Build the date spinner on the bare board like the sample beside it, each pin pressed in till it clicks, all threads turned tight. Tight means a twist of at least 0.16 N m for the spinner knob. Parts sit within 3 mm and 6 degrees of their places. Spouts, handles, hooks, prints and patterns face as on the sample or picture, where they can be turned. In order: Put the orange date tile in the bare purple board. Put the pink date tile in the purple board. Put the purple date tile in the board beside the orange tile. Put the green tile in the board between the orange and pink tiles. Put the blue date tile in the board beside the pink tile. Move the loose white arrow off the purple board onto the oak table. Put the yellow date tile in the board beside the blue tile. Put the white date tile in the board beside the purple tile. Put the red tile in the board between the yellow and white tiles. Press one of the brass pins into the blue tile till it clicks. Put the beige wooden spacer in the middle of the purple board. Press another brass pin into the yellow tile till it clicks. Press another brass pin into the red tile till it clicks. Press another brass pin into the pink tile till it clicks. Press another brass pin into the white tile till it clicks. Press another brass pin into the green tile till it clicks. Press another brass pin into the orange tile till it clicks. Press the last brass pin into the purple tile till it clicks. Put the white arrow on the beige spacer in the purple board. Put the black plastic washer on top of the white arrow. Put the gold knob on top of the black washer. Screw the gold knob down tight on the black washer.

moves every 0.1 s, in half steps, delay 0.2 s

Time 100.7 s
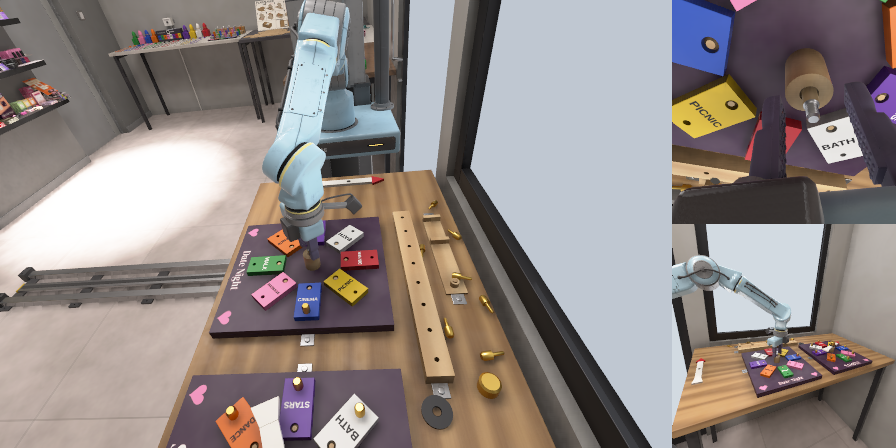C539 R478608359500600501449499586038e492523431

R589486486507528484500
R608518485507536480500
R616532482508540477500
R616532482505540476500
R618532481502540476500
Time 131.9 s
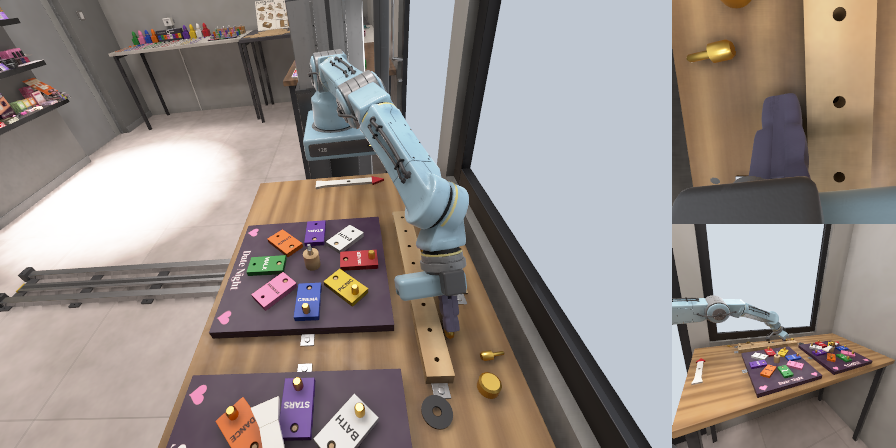C539 R535620320506582443401500490000e510559425

R512506500
R511504499
R509502500
R504496500
R500490500
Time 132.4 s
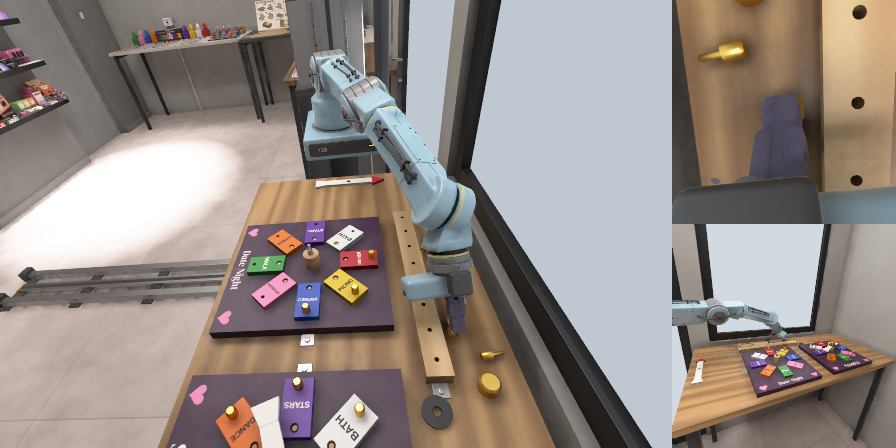C539 R537620320506582443401500490000e512562426

R499486498
R500490500
hold
R500498500
hold
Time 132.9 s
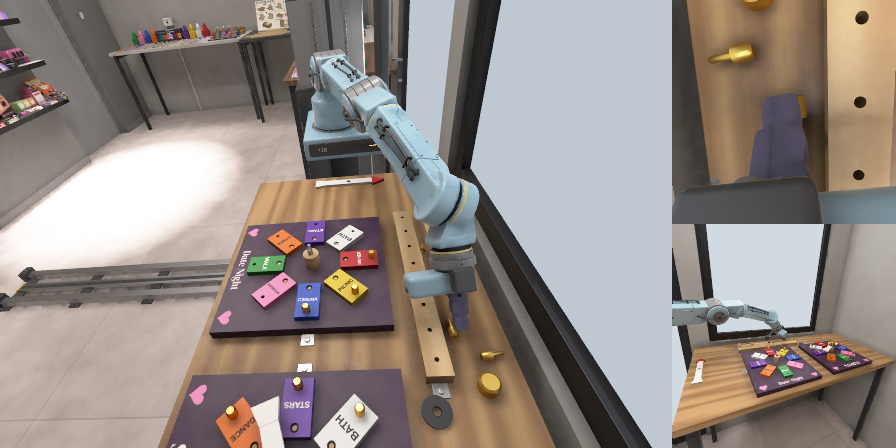C539 R538618320506582443401500490000e512560426

hold
R500496512498510504513
R498492522496520509500
R499486526495522512500
R498492522497522511500
R496494514497514506500
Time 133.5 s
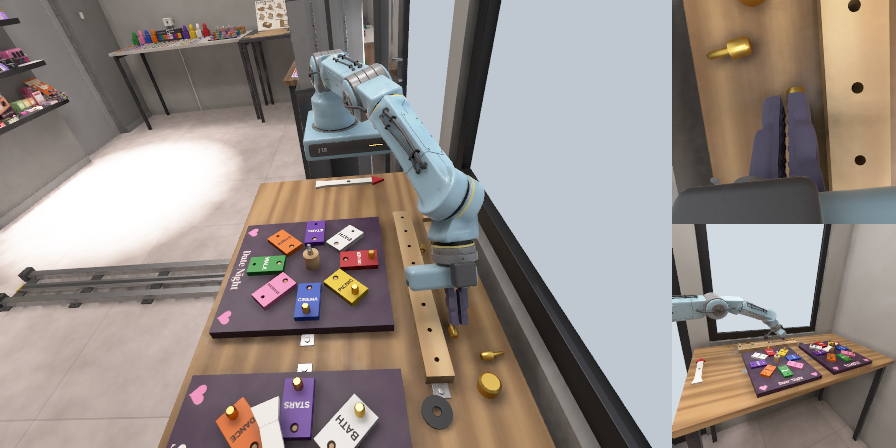C539 R538617322499581442400496497009e514553427

R498498505
hold
hold
hold
R500508500500502500500
